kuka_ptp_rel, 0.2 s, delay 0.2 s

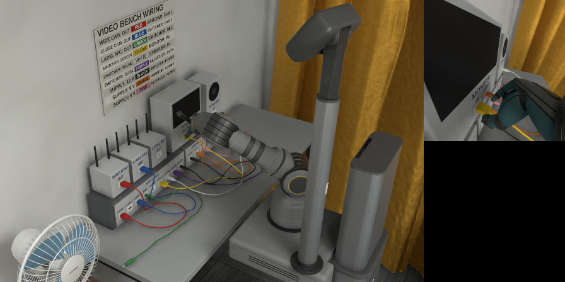R joints -37 55 -66 105 58 11 51, 577 -208 185, 62 -1 -79, -1 -100 1, 18, tips 12 19 104, 13 62 105, 5 37 57. Torso joints 590. Base. Camera -391 1170 1174, 46 -72 -52, -85 -53 0

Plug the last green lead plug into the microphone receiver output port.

PTP_REL {A1 -3.27, A2 -3.62, A3 -2.97, A4 3.94, A5 -1.40, A6 -0.47, A7 -1.41}
